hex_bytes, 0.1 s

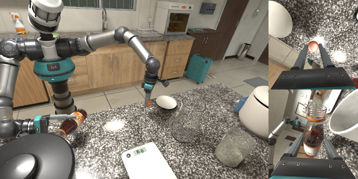R -222 490 418, 95 13 28, -2 94 -35, 64. L 113 511 621, 1 100 -1, -35 -1 -94, 39. Camera 599, 4 57 82, 100 -8 0

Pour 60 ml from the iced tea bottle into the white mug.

8037D97F982D8028614697F980B7E08018007A1970
